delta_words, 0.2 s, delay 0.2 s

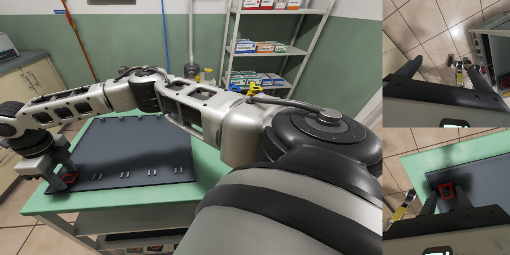R -366 397 250, 0 100 0, -9 0 100, 46. L -517 216 -160, 0 100 0, 57 0 82, 110. Base. Head -55 40. Camera 1284, 0 64 77, 100 0 0

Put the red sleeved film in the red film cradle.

R right 0 tipaway 0 close 40 L up 1 B500500500
